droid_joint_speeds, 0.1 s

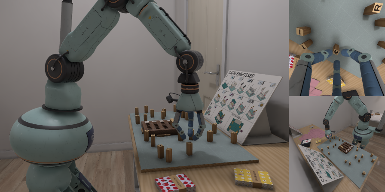R joints 31 34 98 7 41 -43, 427 -272 85, 0 0 -100, 99 11 0, 26, tips 0 -21 146, 18 10 147, -18 11 147. Torso joints 269. Base. Camera 189 -1007 364, 11 98 -18, 99 -12 -3

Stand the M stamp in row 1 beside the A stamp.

[0.01, 0.03, -0.04, -0.03, 0.03, -0.02, 0.82, 0.000, 0.000, 0.000, 0.000, 0.000, 0.000, 0.000, 0.000, 0.000, 0.000, 0.000, 0.000, 0.00]
